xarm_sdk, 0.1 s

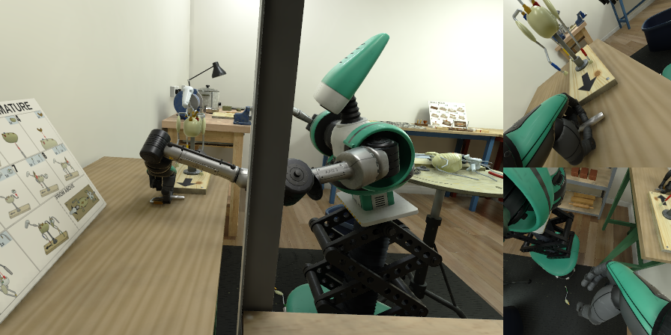R 289 -356 928, -43 -30 -85, 25 87 -43, 29, tips 15 25 124, 24 69 125, 6 69 125, -10 40 66, -21 39 59. L 677 220 846, 0 -10 -99, -8 99 -10, 1, tips 17 -34 105, 18 -57 108, 6 -44 68, -10 -40 60, -21 -39 54. Base. Camera 511 1075 1190, -7 -96 -26, -100 5 7
right.set_servo_cartesian([288.8, -355.5, 928.0, -153.1, -17.4, 155.2])
right.set_gripper_position(260)
right.move_thumb(14.9, 24.6, 124.2)
right.move_index(23.8, 69.0, 125.5)
right.move_middle(6.1, 69.0, 125.1)
right.move_ring(-9.8, 40.1, 65.8)
right.move_little(-21.5, 38.7, 59.0)
left.set_servo_cartesian([677.4, 220.4, 845.8, -174.3, -0.2, -175.7])
left.set_gripper_position(9)
left.move_thumb(17.4, -34.3, 105.4)
left.move_index(18.4, -57.1, 107.9)
left.move_middle(6.5, -43.7, 67.6)
left.move_ring(-9.7, -40.0, 59.8)
left.move_little(-21.1, -39.5, 54.2)
base.move(0.0, 0.0, 0.0)

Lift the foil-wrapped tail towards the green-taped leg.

right.set_servo_cartesian([289.8, -356.2, 928.3, -154.1, -17.2, 155.2])
right.set_gripper_position(226)
right.move_thumb(15.4, 28.6, 123.7)
right.move_index(23.3, 65.9, 124.9)
right.move_middle(6.1, 67.0, 124.6)
right.move_ring(-9.9, 39.9, 65.1)
right.move_little(-21.3, 38.7, 59.1)
left.set_servo_cartesian([678.0, 220.5, 847.0, -174.2, -0.2, -175.6])
left.set_gripper_position(0)
left.move_thumb(17.6, -39.7, 103.3)
left.move_index(19.8, -49.1, 103.8)
left.move_middle(6.5, -43.7, 65.6)
left.move_ring(-9.7, -39.9, 57.9)
left.move_little(-20.6, -39.1, 52.9)
